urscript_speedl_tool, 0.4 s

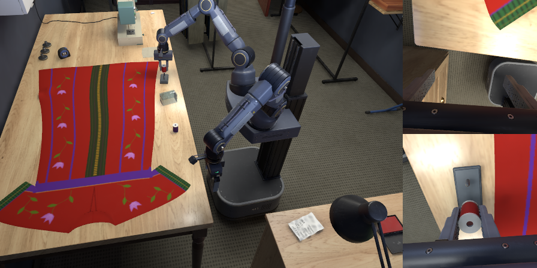R -193 1109 1675, 0 100 0, -100 0 -3, 29. L 84 1056 791, 0 100 0, -24 0 97, 110. Base. Camera 1980, 3 71 70, 100 -4 0

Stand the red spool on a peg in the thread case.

speedl(in_tool([0.001, -0.001, 0.026, 0.00, 0.00, 0.00]), a=5) # right
rq_move(255) # right
speedl(in_tool([0.000, 0.000, 0.000, 0.00, 0.00, 0.00]), a=5) # left
rq_move(0) # left
set_base([0.000, 0.000, 0.000])
